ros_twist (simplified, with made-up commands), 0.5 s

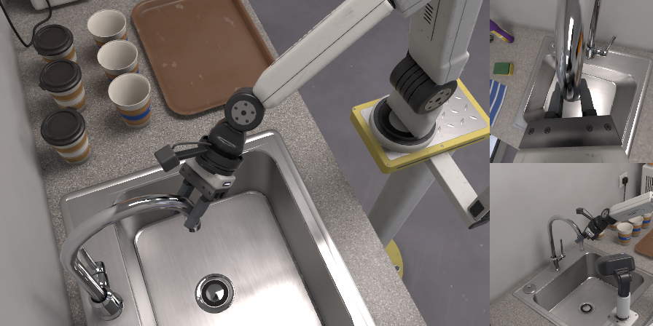R 598 104 268, 65 33 -68, 40 -92 -7, 23. Camera 632 430 973, -19 -46 -87, -93 36 1

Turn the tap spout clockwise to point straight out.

twist: {linear: {x: 0.000, y: 0.021, z: 0.000}, angular: {x: 0.00, y: 0.00, z: -0.08}}
gripper: {position: 0.015}
